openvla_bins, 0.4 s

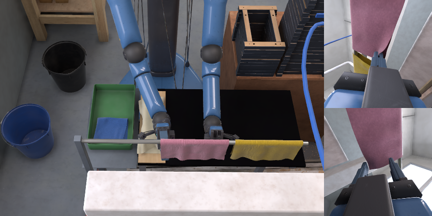R 10 158 1438, 6 47 -88, -3 -88 -47, 62. L 217 168 1442, 0 44 -90, -2 90 44, 2. Base. Camera 1542, 1 -53 -85

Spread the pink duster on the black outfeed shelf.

128 128 127 129 127 129 147 128 128 128 128 128 128 0 128 128 128
